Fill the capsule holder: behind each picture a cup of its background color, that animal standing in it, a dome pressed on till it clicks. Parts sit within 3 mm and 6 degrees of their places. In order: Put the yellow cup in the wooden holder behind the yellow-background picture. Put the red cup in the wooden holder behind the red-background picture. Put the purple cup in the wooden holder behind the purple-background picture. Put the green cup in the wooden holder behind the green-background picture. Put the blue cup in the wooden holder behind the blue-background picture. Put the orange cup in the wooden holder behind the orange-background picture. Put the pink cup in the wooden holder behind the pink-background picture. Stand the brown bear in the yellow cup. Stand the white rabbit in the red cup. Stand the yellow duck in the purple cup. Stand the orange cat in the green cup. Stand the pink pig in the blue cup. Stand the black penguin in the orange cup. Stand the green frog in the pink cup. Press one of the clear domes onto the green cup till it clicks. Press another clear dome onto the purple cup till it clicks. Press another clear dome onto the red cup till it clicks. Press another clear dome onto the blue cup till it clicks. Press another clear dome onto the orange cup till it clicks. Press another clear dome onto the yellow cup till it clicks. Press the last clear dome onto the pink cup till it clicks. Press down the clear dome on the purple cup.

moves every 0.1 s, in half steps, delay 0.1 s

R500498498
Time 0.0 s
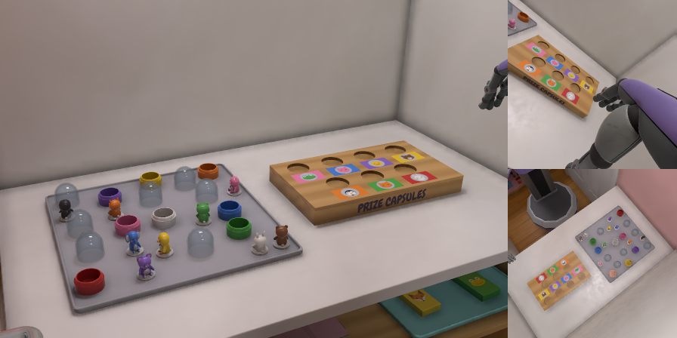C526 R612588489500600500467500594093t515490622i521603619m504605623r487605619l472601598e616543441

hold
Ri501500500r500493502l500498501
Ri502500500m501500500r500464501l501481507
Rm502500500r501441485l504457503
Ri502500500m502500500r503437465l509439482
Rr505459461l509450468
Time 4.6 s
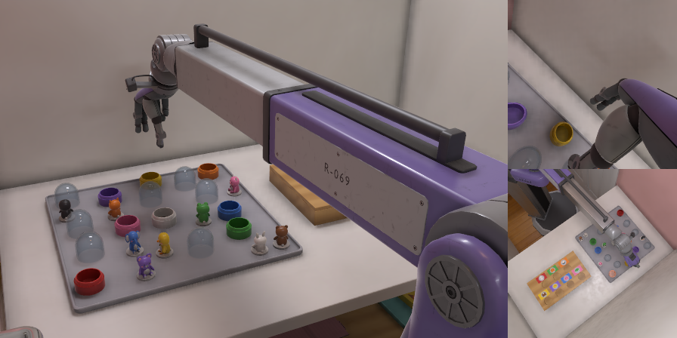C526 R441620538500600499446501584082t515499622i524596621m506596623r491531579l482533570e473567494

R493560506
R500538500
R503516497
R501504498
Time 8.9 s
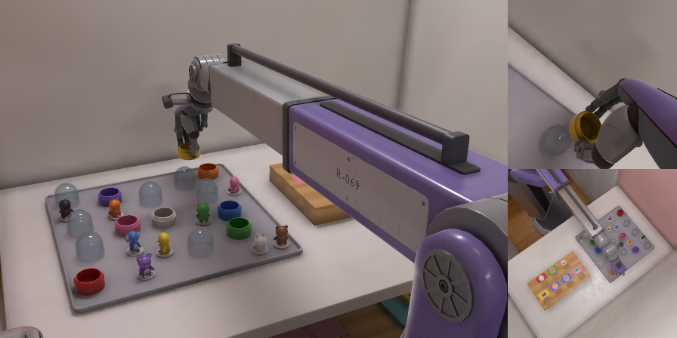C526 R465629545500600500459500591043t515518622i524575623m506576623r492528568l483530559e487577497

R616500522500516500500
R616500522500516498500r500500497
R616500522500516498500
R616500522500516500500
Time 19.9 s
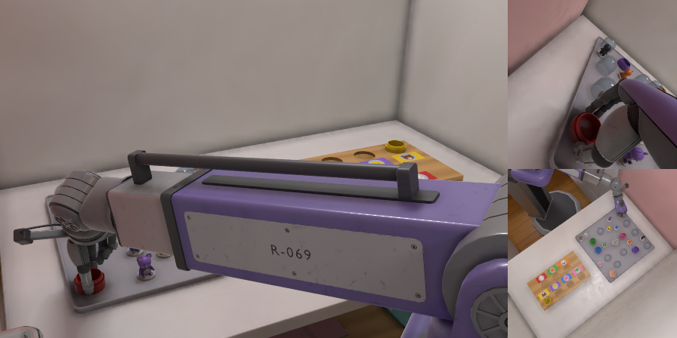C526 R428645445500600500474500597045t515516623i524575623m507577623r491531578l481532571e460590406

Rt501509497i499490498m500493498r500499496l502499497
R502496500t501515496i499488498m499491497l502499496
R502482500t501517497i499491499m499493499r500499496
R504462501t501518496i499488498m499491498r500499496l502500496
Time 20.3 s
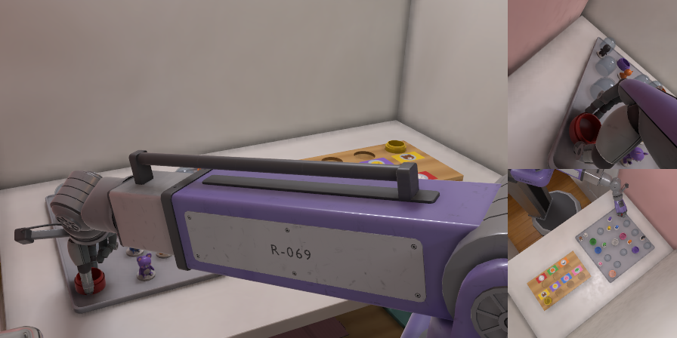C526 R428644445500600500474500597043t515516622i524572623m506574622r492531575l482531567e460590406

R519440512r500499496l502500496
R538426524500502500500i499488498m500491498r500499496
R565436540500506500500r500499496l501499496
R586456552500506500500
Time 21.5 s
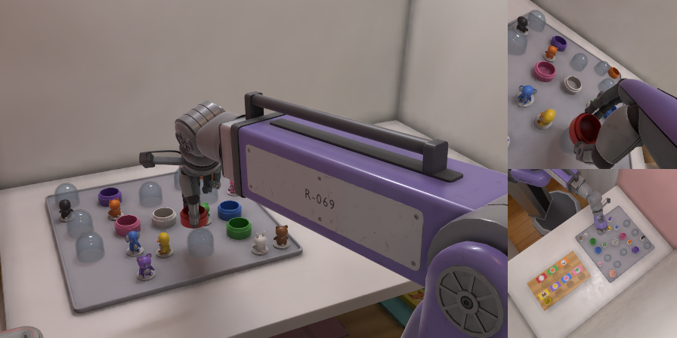C526 R473628473499600499485500599042t515516622i524572623m506574623r492528565l483531557e494576425

R601500563501508498500
R601500563501508498500
R601498561502508500500
R601498561500508500500
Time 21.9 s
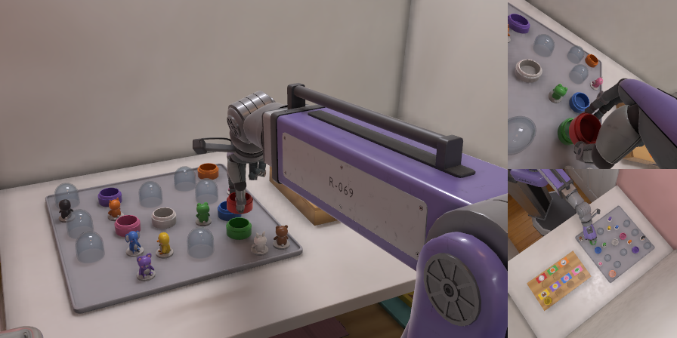C526 R494628486500600500490500600042t515516622i524572623m506574623r492528564l483531557e509576435

R601498563500508500500
R601498561501508498500
R601498561501510498500
R601498561501510498500
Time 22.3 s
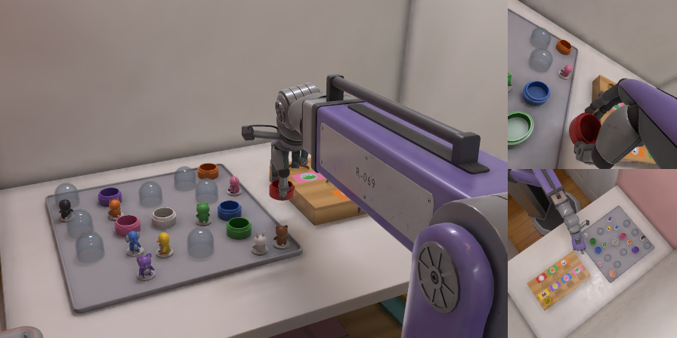C526 R514628498499600500496500600042t515516622i524572623m506574623r492528564l483531557e525576446

R601498563502508500500
R599498561502508500500
R599498561500508500500
R601498561500508498500
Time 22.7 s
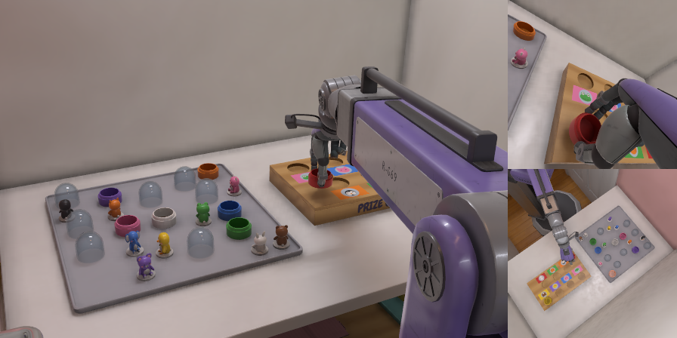C526 R535628511499600500502500600042t515516622i524572623m506574623r492528564l483531557e540576457

R599498561501508498500
R601498563501508498500
R599498561502508500500
R598498559502508500500
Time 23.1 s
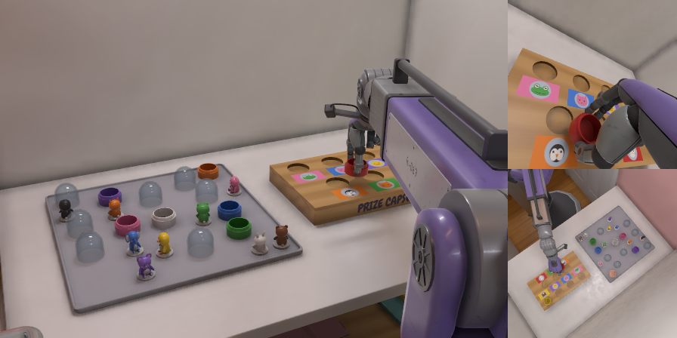C526 R556628524499600500507501600042t515516622i524572623m506574623r492528564l483531557e555576469

R598500559502508500500
R598502559500508498500
R591508557500508498500t502518497i498488498r500501499
R579514549501506498500
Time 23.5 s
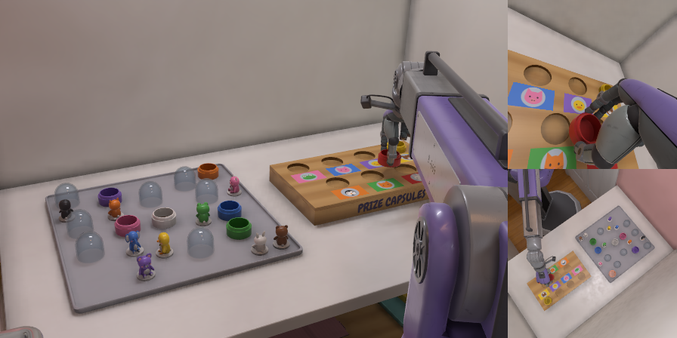C526 R576629536499600499512501599042t515516622i524572623m506574623r492528564l483531557e571576482

R557520534502504500500
R531520517
R510512506502502500500
R500504500
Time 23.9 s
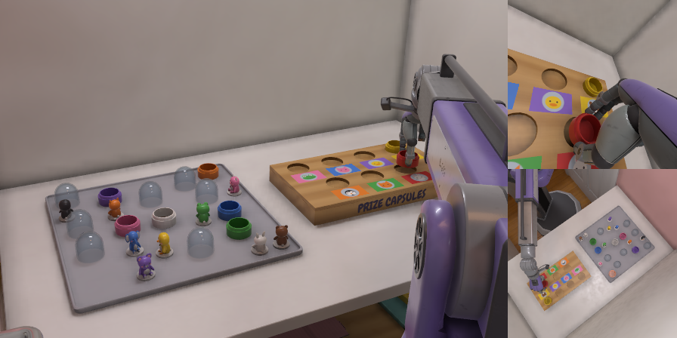C526 R586633543499600500515500599042t515515622i524571623m506573623r492529564l483531557e581580490

hold
hold
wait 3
R496498499
hold
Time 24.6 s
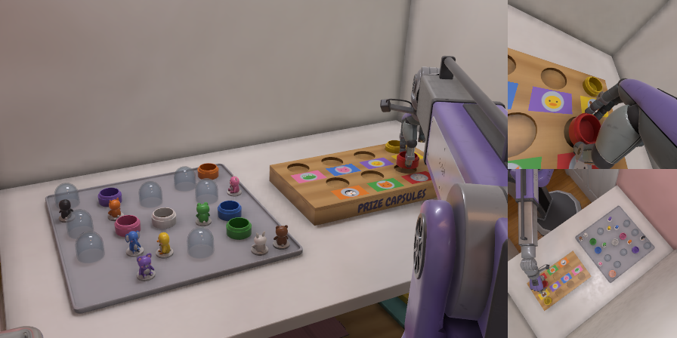C526 R586633543500600500515500599042t515515622i524571623m506573623r492529564l483531557e581581490

hold
hold
R498504499
R498510500
R498514500
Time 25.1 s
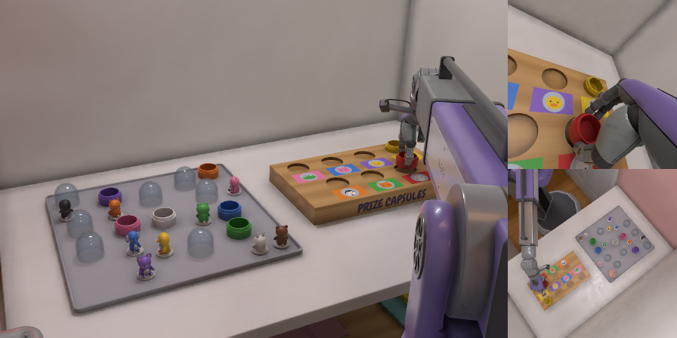C526 R586633543500600500515500599042t515515622i524571623m506573623r492529564l483531557e581581490

R500514500
R500514500
R500512498
hold
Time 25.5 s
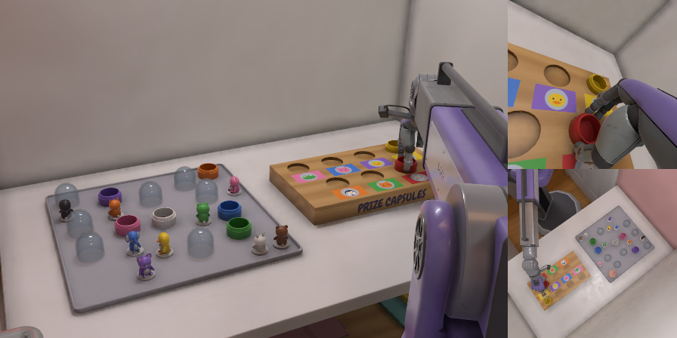C526 R586637543500600500515500599042t515515622i524571623m506573623r492529564l483531557e581584490

hold
hold
R500500500500498500500t500510498i499494499m500496499
R500500500500496500500t500501500i500499500m500499500r500500501
R500498498500494500500t500499500i500501500m500501500r500500499
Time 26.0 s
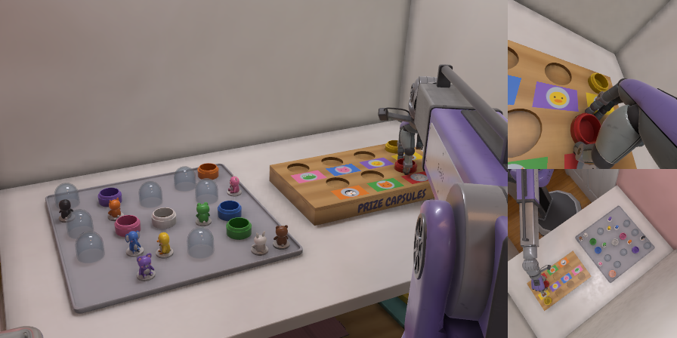C526 R586638543500600500515500599042t515515622i524571623m506573623r492529564l483531557e581585490

R498498499500492500500m500501500r500500499
R500498498500492500500t500499500i500501500m500501500r500500499
R500498498500494500500t500499500i500501500m500501500
R500496498t500495500i500505500m500505500r500500501l500500501
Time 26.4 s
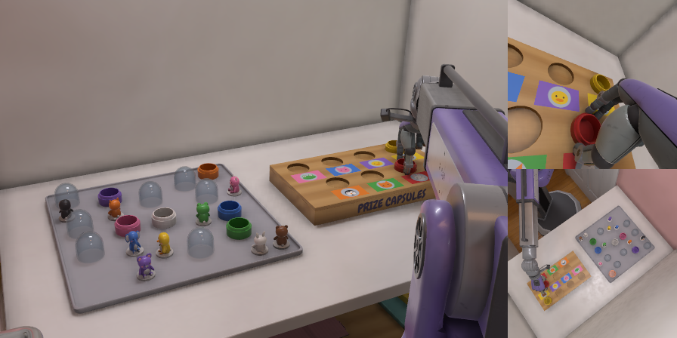C526 R586638543499600500510500599046t516513622i524573623m506575623r493529564l483531557e582585490

R496490499t500492499i500512500m500509500r499501507l499501504
R481478496t499491500i500514500m500512500r499501506l500500506
R461468493t499491500i500513499m500512500l500500510
R430470490t499491500i500511498m500512500r499501508l500501507
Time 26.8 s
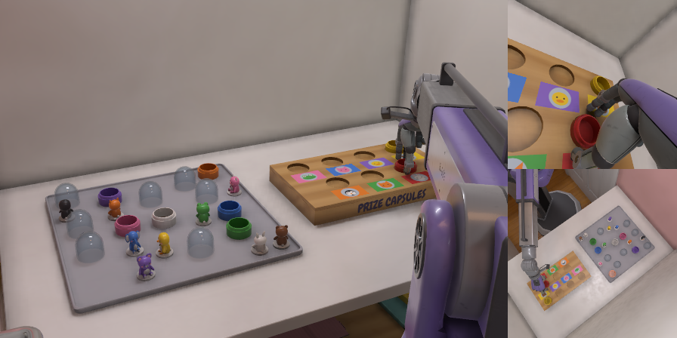C526 R584636543499600500509500600062t516506622i524584623m506583623r492529569l482532560e581583490

R406480485i500508499m500509500r500501507
R391490482t500497500r500501504l500501504
R389494483t500501500r500501502l500500504
R387496483
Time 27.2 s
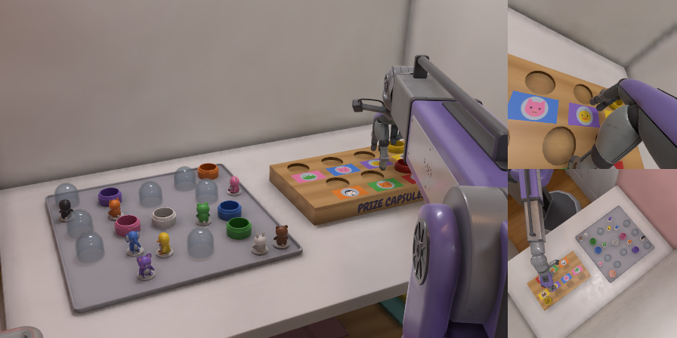C526 R567632540500600500509500600082t515498622i524595622m506595623r492531577l482532567e567579487

R385496484
R387498483
R389498483
R389498483
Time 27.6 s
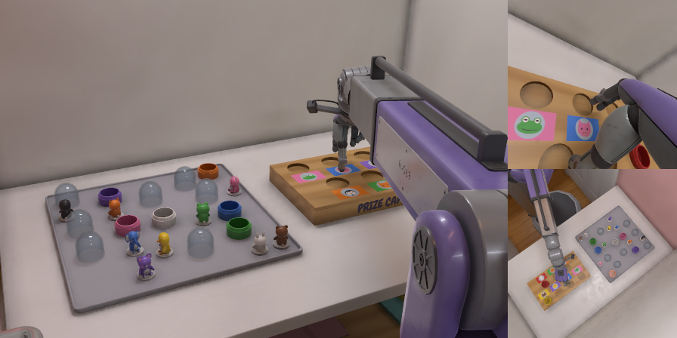C526 R544631537500600500509500600081t515499622i524595622m506596623r491531578l482532570e547579484

R387496481
R387496483
R389498483
R387498483
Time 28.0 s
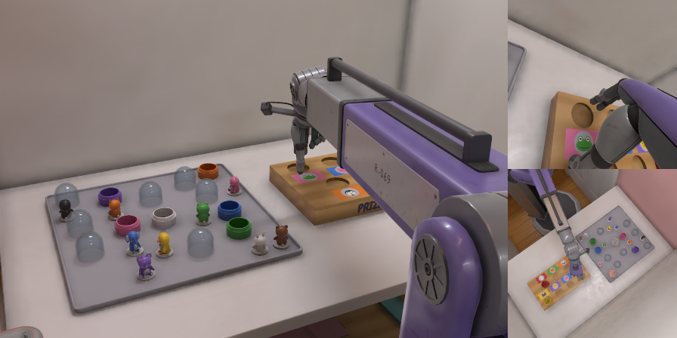C526 R522631534500600500509500600081t515499622i524595622m506596623r491531578l482532570e528579481

R389498483
R389496483
R389496481
R389496483
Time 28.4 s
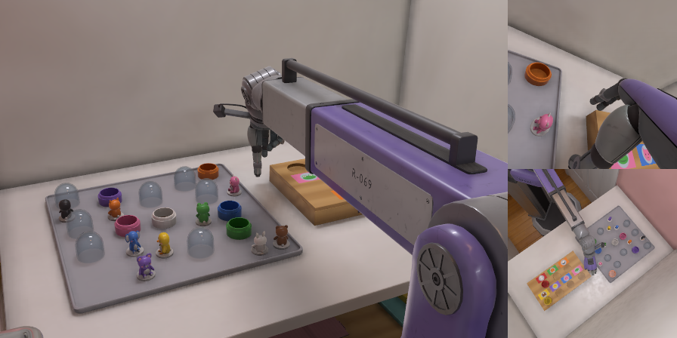C526 R499631531500600500509500600081t515499622i524595622m506596623r491531578l482532570e508579479

R389498483
R389498483
R387496483
R389496483
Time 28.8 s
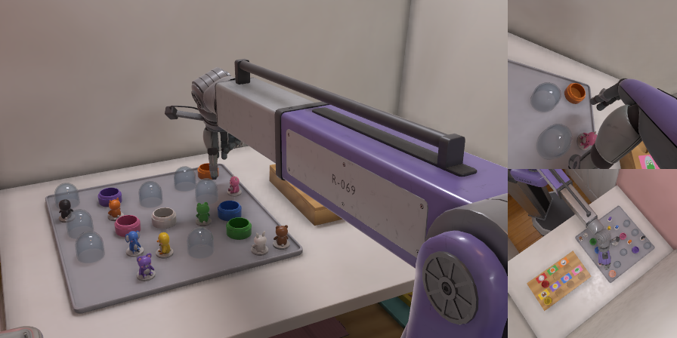C526 R476631527500600500509500600081t515499622i524595622m506596623r491531578l482532570e488579477

R389496483
R389498483
R389498483
R389498483500498500500
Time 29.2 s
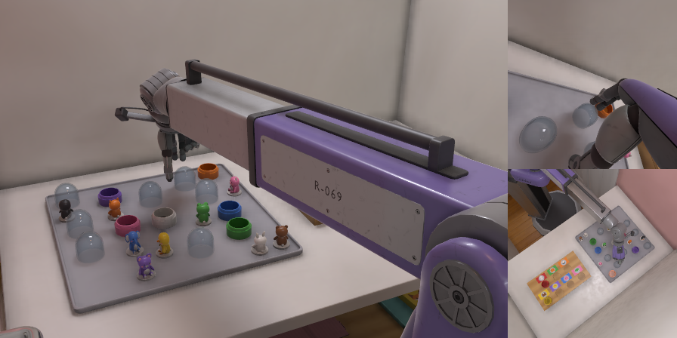C526 R453631524500600500509500600081t515499622i524595622m506596623r491531578l482532570e468579475

R391496482
R398498485
R410502484
R436508488
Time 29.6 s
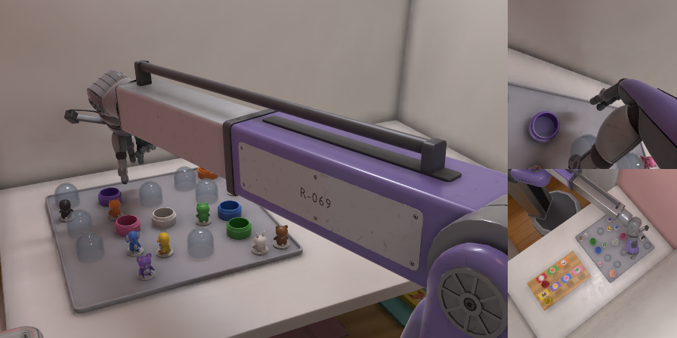C526 R431631521500600500508500600081t515499622i524595622m506596623r491531578l482532570e448578474

R459508493
R483504496
hold
R502498500
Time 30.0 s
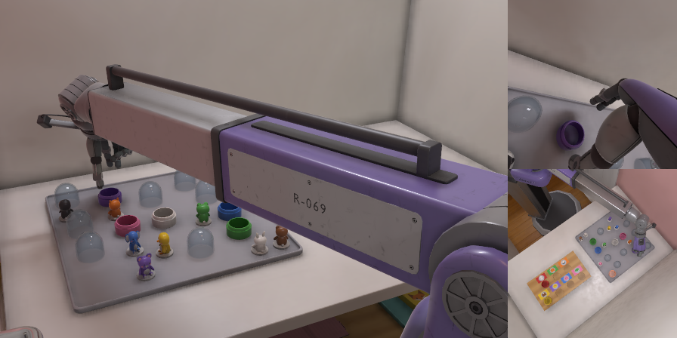C526 R420632520500600500508500600081t515499622i524595622m506596623r491531578l482532570e439580473

hold
hold
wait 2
R506496499
hold
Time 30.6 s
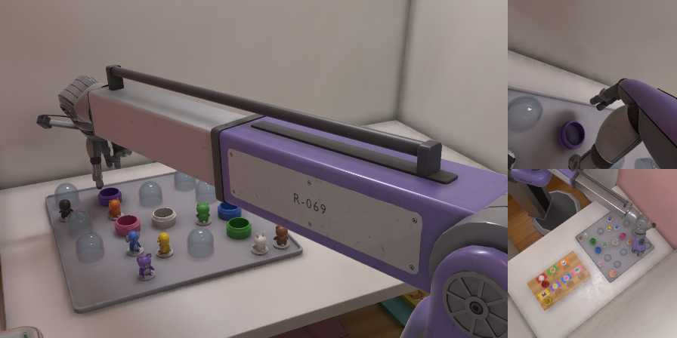C526 R420632520500600500508500600081t515499622i524595622m506596623r491531578l482532570e439580473

hold
hold
R500520500t500502500i500498501m500499500
R500542500t500505500i500495501m500495500
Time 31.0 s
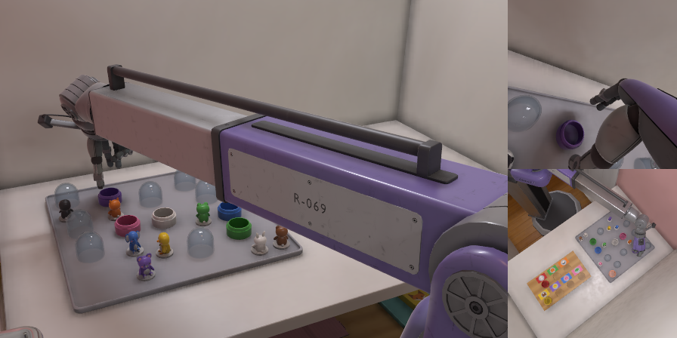C526 R421632520500600500508500600081t515499622i524595622m506596623r491531578l482532570e439580473

R499554502t500508500i500492501m500492500
R500550500t500510500i500490501m500489500
R502536500t500510500i500489501m500489500
R501520498t500508500i500489500m500489500
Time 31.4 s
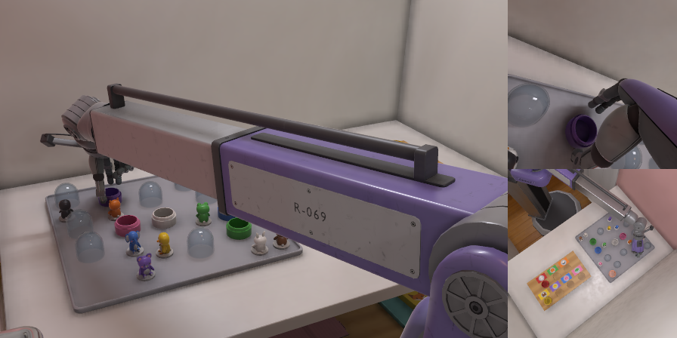C526 R421643520500600500508500600063t515508622i524586623m506586623r491531578l482532570e439588473

Rt500506500i500489500m500489500
Rt500505500m500495500
R502498500t500506500i500497500m500495500
Rt500498500
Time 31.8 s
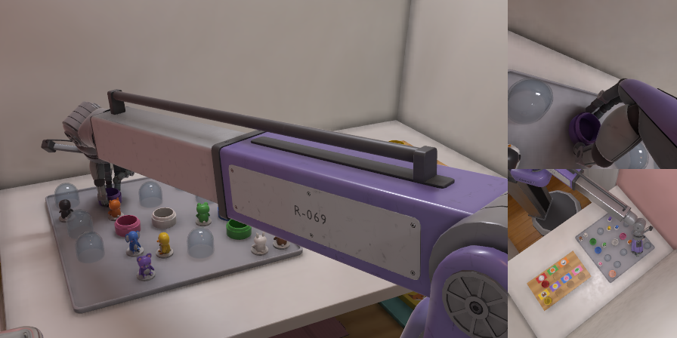C526 R420645520500600500508500600046t515515622i524575623m506576623r491531578l482532570e439591473

Rt501504499i499495500m500494499r500499497l501500499
Rt501512498i499491499m500492498r500499496l502499496
Rt502516497i499491499m500492498
R502494500t501519496i499488498m500489497r500499496l502499496
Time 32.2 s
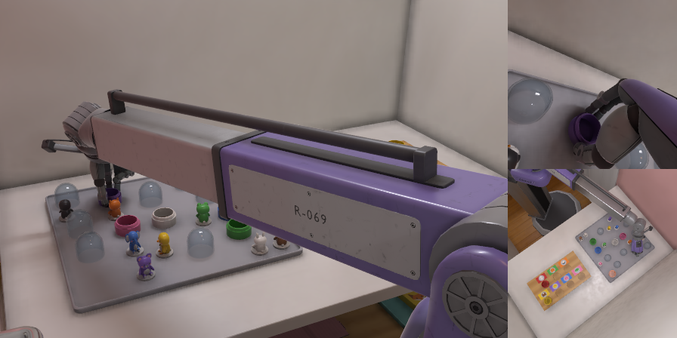C526 R421645520500600500508500600044t515515622i524573623m506573623r491531576l483531567e439591473

R502480500t501520495m500489497r500499496l501499496
R506460501t501520496r500499496l501499496
R522438505t501519496r500499496l501499496
R544424512r500499496l501500497
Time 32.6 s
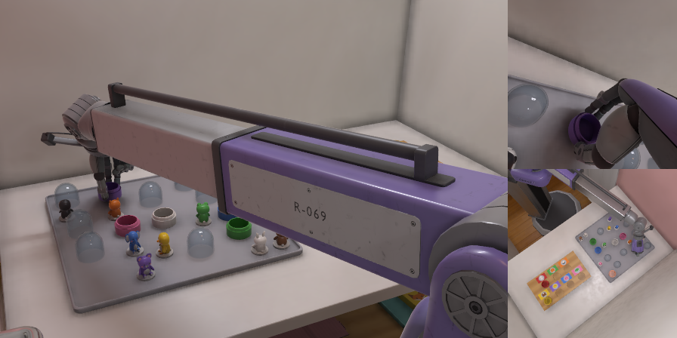C526 R421640520500600500508500600042t515515622i524573623m506573623r492529572l483530562e439588473

R574434519
R599458526r500499496l500501498
R612480531
R615492533r500500496l500501498
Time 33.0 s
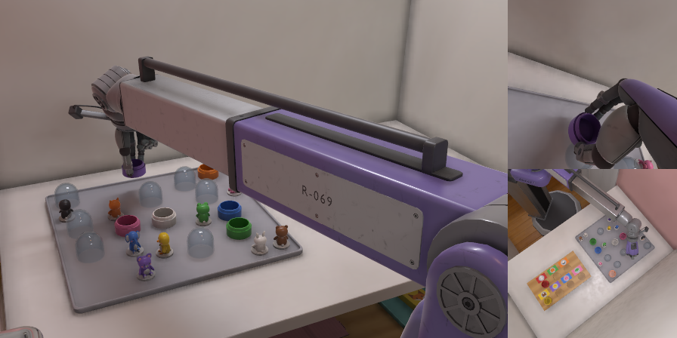C526 R437629525500600500508500600042t515515622i524573623m506573623r492528568l484530559e452577476

R616496532
R616496532
R616498530t502519496r500500497
R616498532
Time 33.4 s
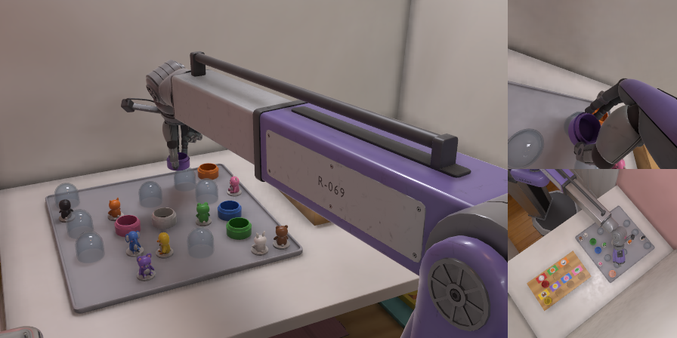C526 R460628531500600500508500600042t515515622i524573623m506573623r492529566l483531557e472576481

R616498530
R616498532
R616498530
R614496531
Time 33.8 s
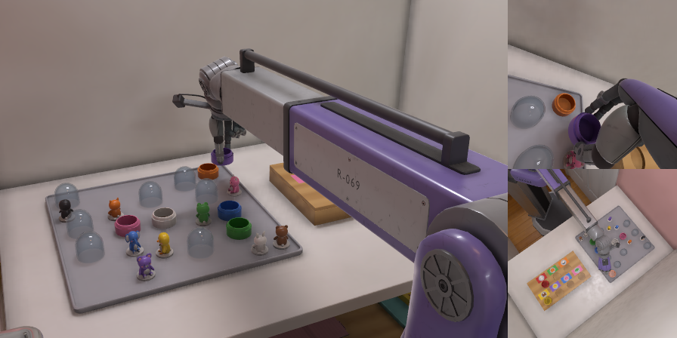C526 R484628538500600500508500600042t515515622i524573623m506573623r492528565l483531557e493576486

R614496531
R616498532
R614498531
R616498530
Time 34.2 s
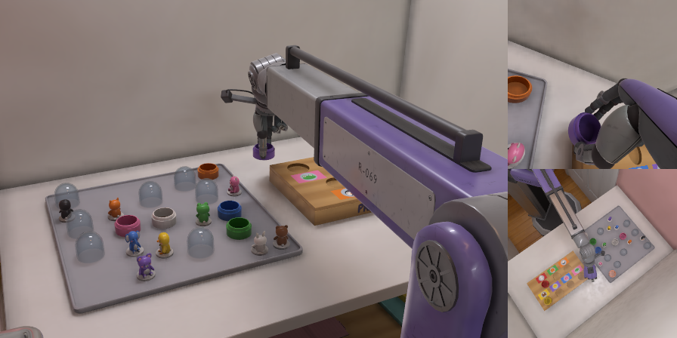C526 R507628545500600500508500600042t515515622i524573623m506573623r492528565l483531557e513576492

R614496531
R615496533
R614496531
R616498530
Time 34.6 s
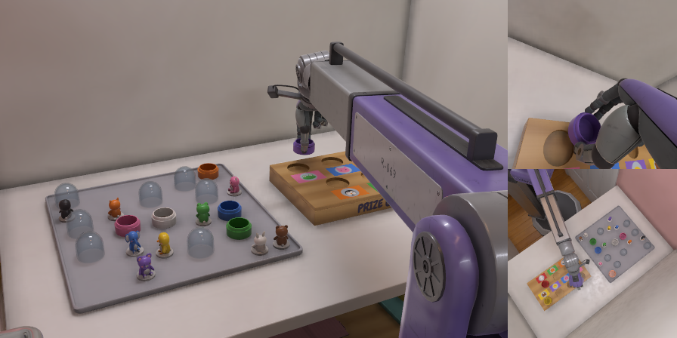C526 R531628551500600500508500600042t515515622i524573623m506573623r492528565l483531557e533576498

R614498531
R614500531
R607506528
R596514525
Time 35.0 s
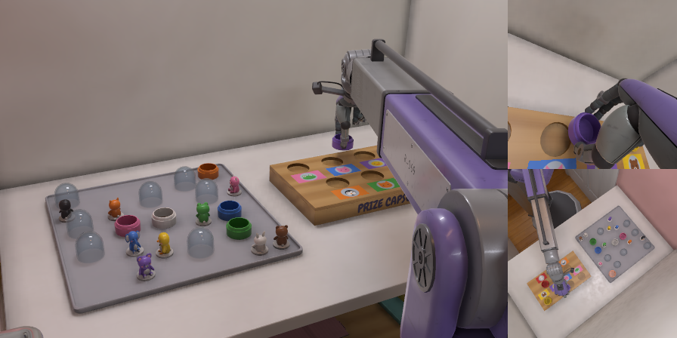C526 R554628558500600500508500600042t515515622i524573623m506573623r492528565l483531557e553576504

R566520517
R535522508
R513514503
hold
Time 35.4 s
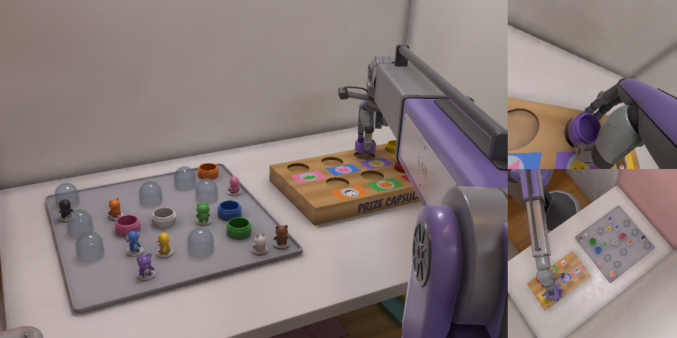C526 R566633561500600500508500600042t515515622i524573623m506573623r492528565l483531557e566580508

hold
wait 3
R495498497
hold
hold
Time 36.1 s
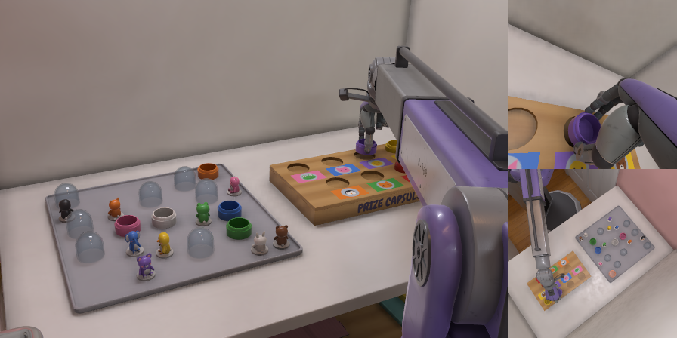C526 R566633561500600500508500600042t515515622i524573623m506573623r492528565l483531557e566581508

hold
R500502502
R501508504
R500514502
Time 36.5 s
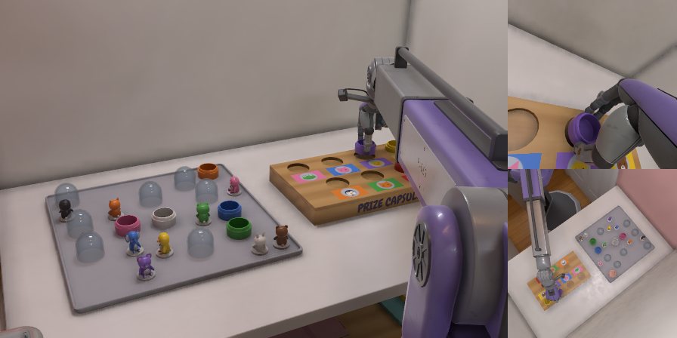C526 R566634562500600500508500600042t515515622i524573623m506573623r492528565l483531557e565581508

R500516500
R500516498
R500514498
hold
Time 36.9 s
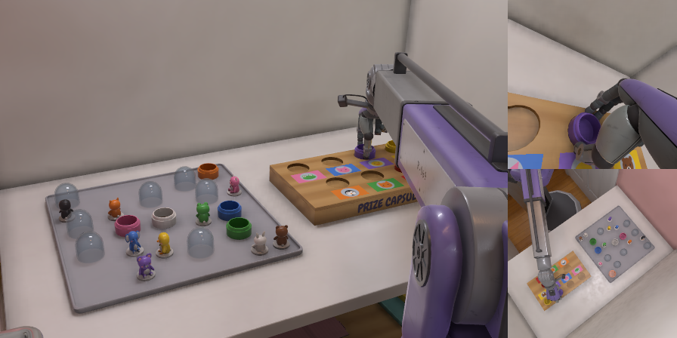C526 R566637562500600500508500600042t515515622i524573623m506573623r492528565l483531557e566584509

hold
hold
R500498498500504500500t500510499i499494500m500495499r500500499
R500498498500506500500t500499500i500499500m500499500r500500499
R498498499500506500500i500501500m500501500r499500500
